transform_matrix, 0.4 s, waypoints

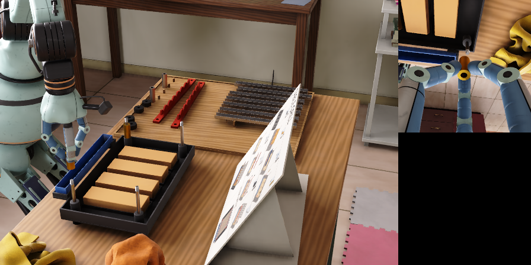R 403 -496 959, 0 0 -100, -34 -94 0, 11, tips 0 -13 146, 11 7 146, -12 7 146. Base. Camera 1011 -1388 1585, -29 82 -48, 94 33 -1
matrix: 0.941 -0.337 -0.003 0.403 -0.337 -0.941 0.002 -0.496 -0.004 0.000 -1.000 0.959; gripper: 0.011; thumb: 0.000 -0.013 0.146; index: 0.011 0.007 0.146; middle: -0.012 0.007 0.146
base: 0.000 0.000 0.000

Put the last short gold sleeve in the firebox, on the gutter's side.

matrix: 0.942 -0.337 0.000 0.403 -0.337 -0.942 -0.005 -0.500 0.002 0.005 -1.000 0.954; gripper: 0.000; thumb: 0.000 -0.001 0.140; index: -0.002 -0.003 0.138; middle: 0.002 -0.003 0.137
